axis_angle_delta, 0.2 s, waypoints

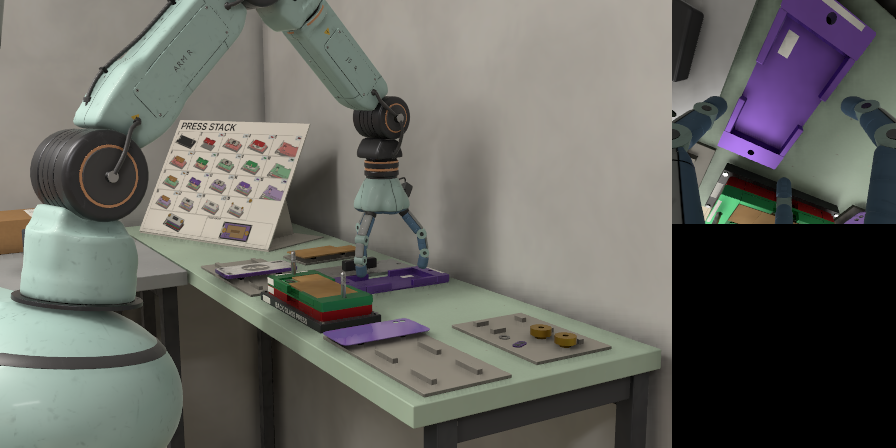R 487 -90 48, 0 0 -100, -39 -92 0, 124, tips 0 -70 147, 61 35 146, -60 35 146. Base. Camera -693 -953 374, 76 62 -17, 63 -78 -2

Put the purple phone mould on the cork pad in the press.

position: -0.1 0.1 -1.5; rotation: -0.15 -0.79 0.59 0.3; gripper: 12.4; thumb: 0.0 -0.1 0.0; index: 0.0 0.0 0.0; middle: 0.0 0.0 0.0
base: 0.0 0.0 0.0
